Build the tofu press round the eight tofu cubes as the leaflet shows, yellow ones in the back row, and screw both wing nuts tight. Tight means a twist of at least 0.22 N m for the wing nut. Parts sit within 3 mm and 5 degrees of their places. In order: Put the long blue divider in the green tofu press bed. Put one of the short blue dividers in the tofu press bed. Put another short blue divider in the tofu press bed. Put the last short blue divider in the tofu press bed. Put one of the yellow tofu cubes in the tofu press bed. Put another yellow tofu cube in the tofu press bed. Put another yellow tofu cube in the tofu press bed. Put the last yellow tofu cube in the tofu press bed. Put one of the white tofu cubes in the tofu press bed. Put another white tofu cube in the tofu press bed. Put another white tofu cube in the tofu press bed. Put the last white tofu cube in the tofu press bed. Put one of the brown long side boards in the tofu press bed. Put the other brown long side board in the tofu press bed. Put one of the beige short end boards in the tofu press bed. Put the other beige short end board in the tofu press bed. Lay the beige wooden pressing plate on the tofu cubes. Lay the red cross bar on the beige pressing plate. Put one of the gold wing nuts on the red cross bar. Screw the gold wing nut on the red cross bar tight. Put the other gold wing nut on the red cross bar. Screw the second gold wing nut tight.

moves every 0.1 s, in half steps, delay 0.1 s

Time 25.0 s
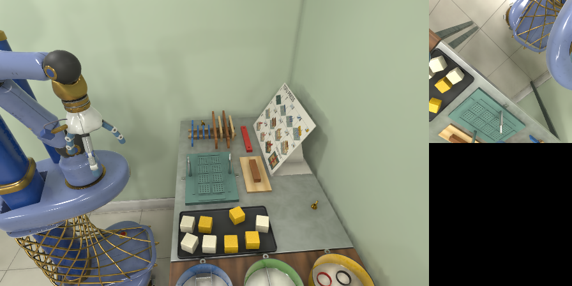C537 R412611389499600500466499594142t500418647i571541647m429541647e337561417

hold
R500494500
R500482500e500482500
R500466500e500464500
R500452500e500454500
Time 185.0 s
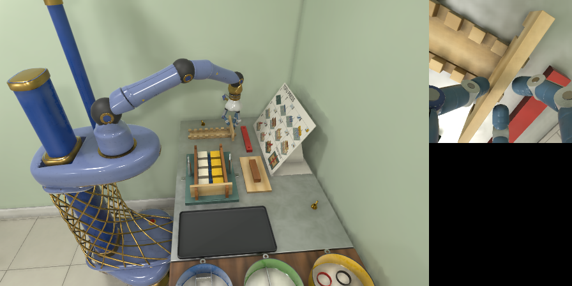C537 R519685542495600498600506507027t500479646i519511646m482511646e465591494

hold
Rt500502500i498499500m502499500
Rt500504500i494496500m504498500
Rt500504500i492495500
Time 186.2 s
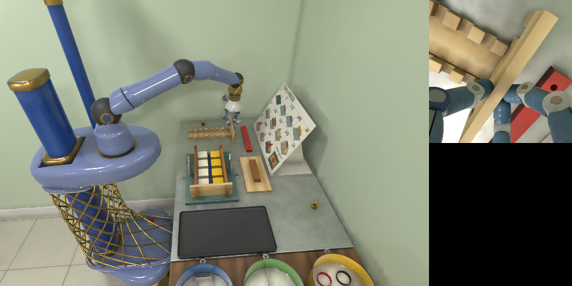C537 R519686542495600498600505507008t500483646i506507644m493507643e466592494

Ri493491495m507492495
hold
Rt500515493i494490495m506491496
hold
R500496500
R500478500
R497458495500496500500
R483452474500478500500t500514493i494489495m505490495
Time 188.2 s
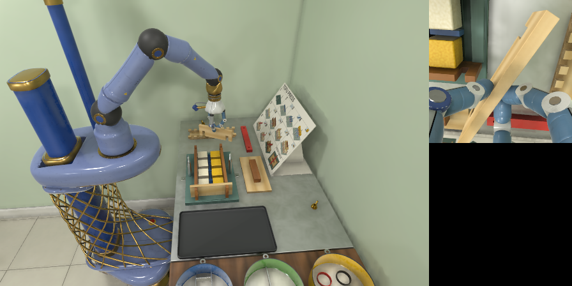C537 R496666503500600495537505593007t500484647i505506644m493506643e447555458

R459488432497444503500
R474508457499464502500
R489526482499484502500
R499524496
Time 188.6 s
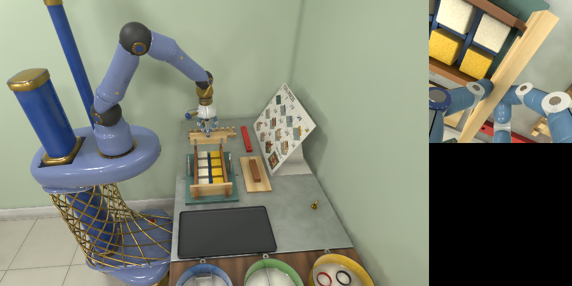C537 R487664487502600494494506600007t500484647i505506644m493506643e438549450

R500510500
Ri492491494
hold
hold
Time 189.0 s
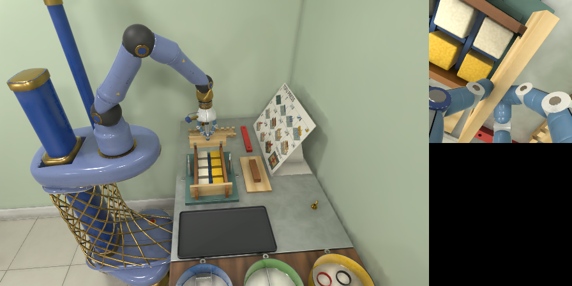C537 R486667487501600494492506600007t500484647i505506644m493506643e440550450

R501500502491500498500
R501500502482500496500
R499502504472502497500
R499504504465502495500
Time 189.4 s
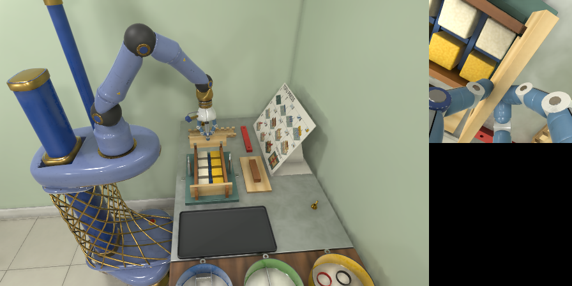C537 R487667487502599488493512599007t500484647i506506644m493506643e441550453

R499504504465500495500
R499504504469500494500
R499518502478500495500
R500536500
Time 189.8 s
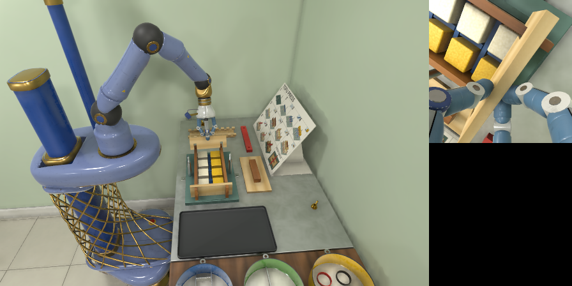C537 R487668487506594466494535594007t500484647i506506644m493506643e445553464

R499540498
R500534500
R498528501i491491493
R499528498
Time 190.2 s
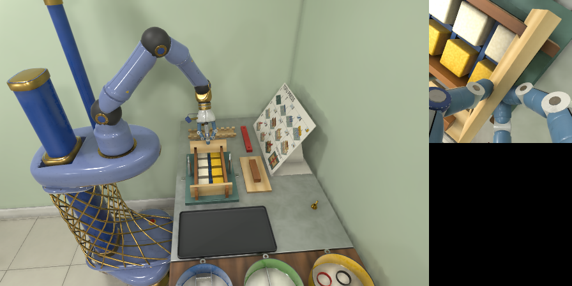C537 R487674487507592461494539592007t500484646i505506643m494506643e449557467

R499522498
hold
hold
hold
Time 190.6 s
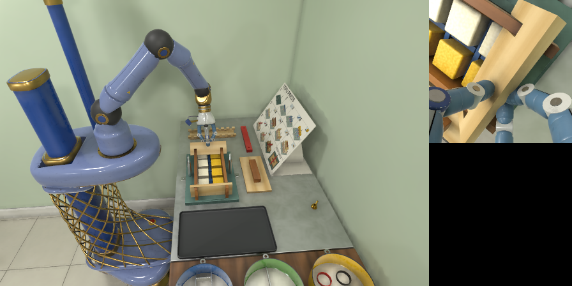C537 R487677487507592460494540591009t500485645i506509644m493509644e451558469

R499496498
R499488498
R499484498504500501500
R500482500506500500500
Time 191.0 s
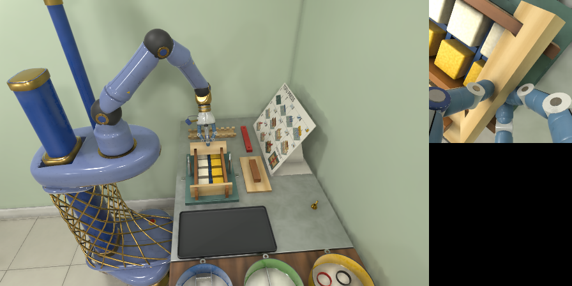C537 R487676487507592461494540592008t500484646i505508644m493509644e450558468

R499482498515500500500e485484467
R499480498521500503500i491492494m508493495
R501478496528500503500
R501476498532498504500
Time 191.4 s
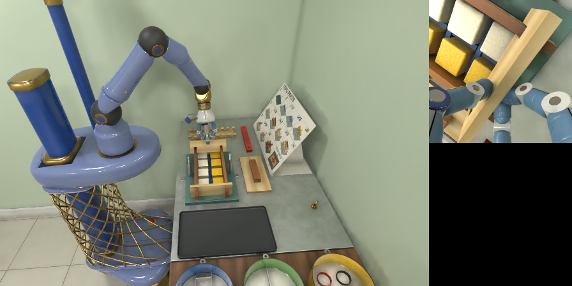C537 R487673487506595469494531595007t500483646i505506643m493506643e447554462

R499476496534498503500
R498476494532500502500
R501480496525500502500
R502486499519498501500
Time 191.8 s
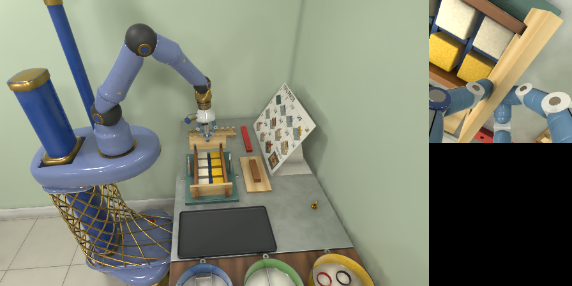C537 R486668487504600491493509599007t500483646i505506643m493507643e440550451

hold
R500498500
hold
hold
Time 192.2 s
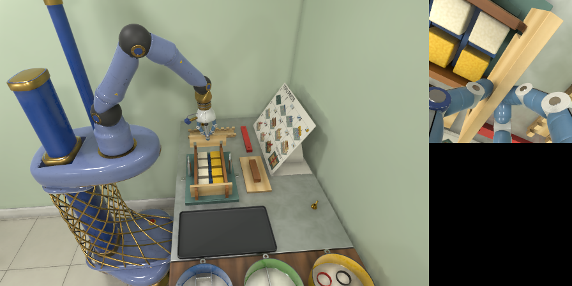C537 R487667487504600499492501600007t500483646i505506643m493507643e438550447

R500508500504500501500
R500520500506500500500
R500534500506500498500
R500540500
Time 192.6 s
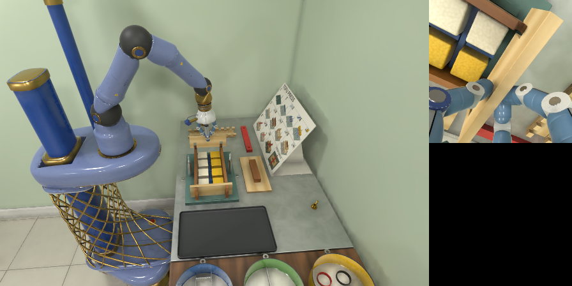C537 R486669487503600502492498600007t500483646i505506643m493507643e440551446

R500538500
R500532500500500500500
R498526501
R500520500t500515493i492492495m508494495
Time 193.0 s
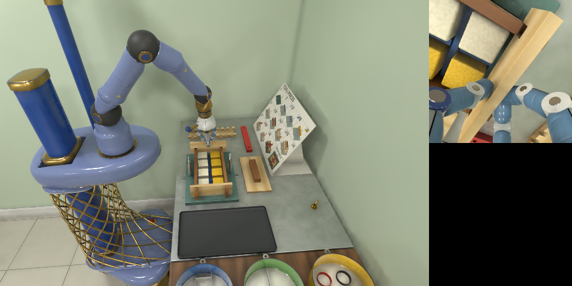C537 R487676487504600503492497600007t500483646i505506643m493507643e444554447

R498512501
hold
hold
hold
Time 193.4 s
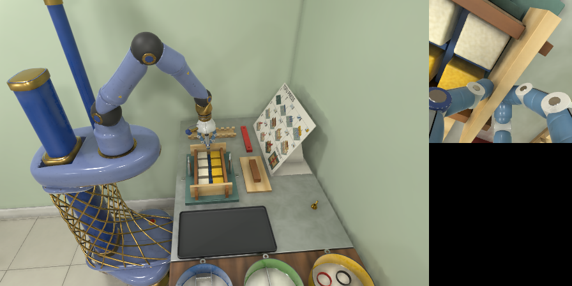C537 R486680487504600503492497600007t500484647i505507644m494507643e446555447

R502506499
R502514499498500499500
R502518499
R500516500
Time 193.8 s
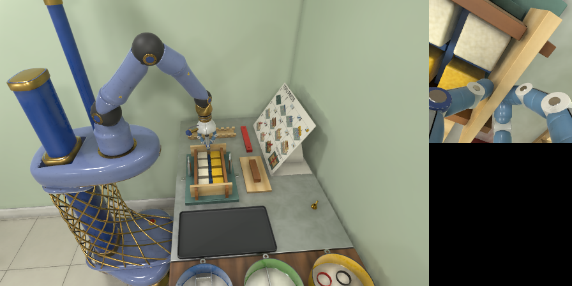C537 R487681487504600502492498600007t500484647i505507644m493507643e447556448

R499512498
R499510498
R500506500
hold
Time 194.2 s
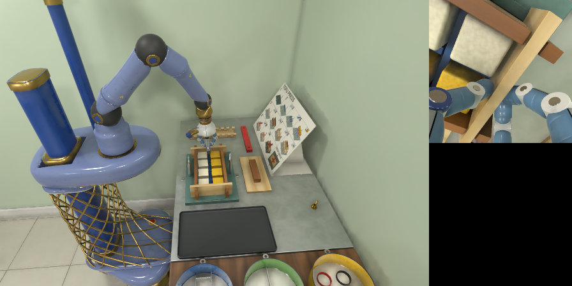C537 R487684487505600502492498600007t500484647i505507644m493507643e449557449

hold
Rt500508496i496496497m504497498
Rt500499500i499500500m501500500
Ri501500500m499500500
Rt500498500i501501500m499501500
Rt500498500i502501500m498501500
Rt500498500i502501500m498501500
Rt500497500i503501500m498501500
Rt500499500
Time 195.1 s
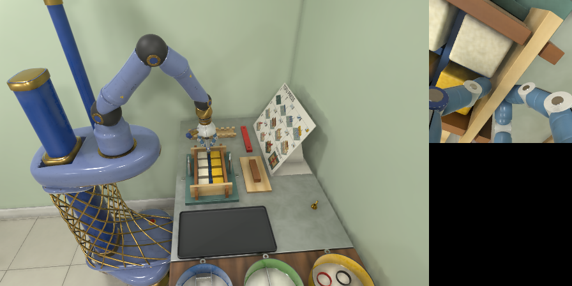C537 R487684487505600502492499600012t500481647i507509644m491509644e449557449

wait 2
Ri502501500m498500500
Ri505501501m496500501
Ri506501502m494501502
Ri506500502
Rm496501502
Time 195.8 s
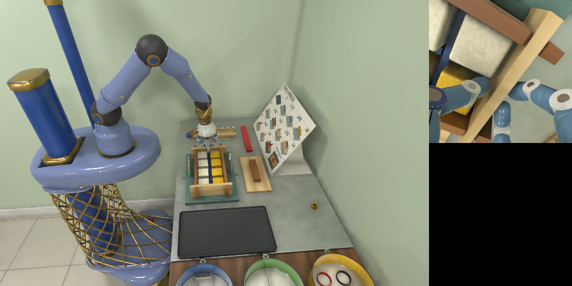C537 R487684487505600502492499600020t500479647i513510645m487509645e449557449

R500488500
R500466500
R507454486507490504500m499500500
R521462461522470513500i501500500
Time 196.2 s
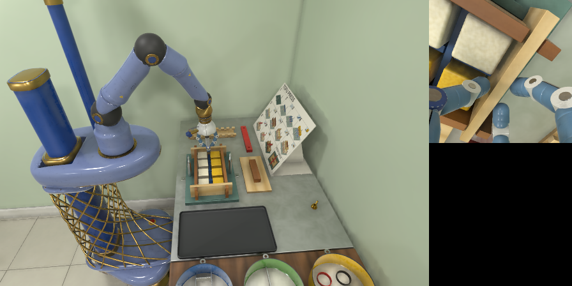C537 R487681487505600502492499600024t500479647i517510646m483510647e447556449

R534478441534458518500
R539490436540454516500
R528506451532464510500
R514528476518482506500
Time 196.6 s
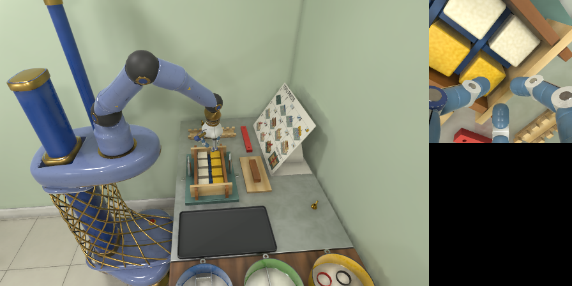C537 R492676478491597521469477592025t500479647i517510646m483510646e446565425

R505534495
R500520500
hold
hold
